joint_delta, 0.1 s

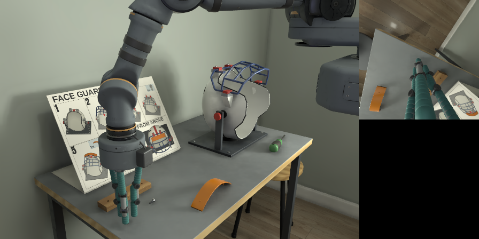R joints -27 -21 77 79 -7 28 -118, 477 380 36, 0 0 -100, 35 94 0, 21. Torso joints 844. Camera -15 760 472, 62 -72 -31, -76 -65 0

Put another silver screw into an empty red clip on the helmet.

R498502504497500500509500
